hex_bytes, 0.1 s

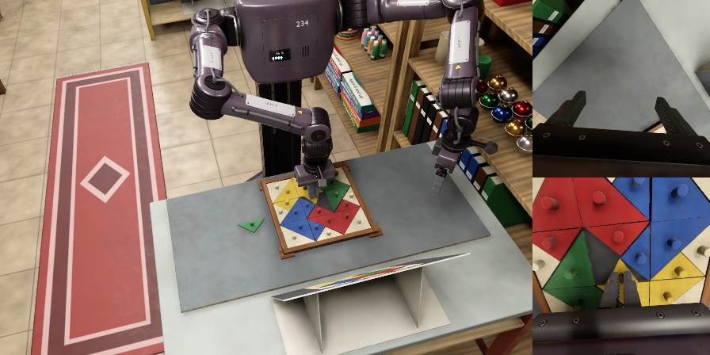R 90 1113 932, 0 100 0, -97 0 -24, 6. L 443 993 881, 0 100 0, -52 0 -85, 100. Base. Camera 1153, -4 74 67, 100 5 0

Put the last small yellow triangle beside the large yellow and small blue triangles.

800800800800800800C7A80080080080080080016C800800800
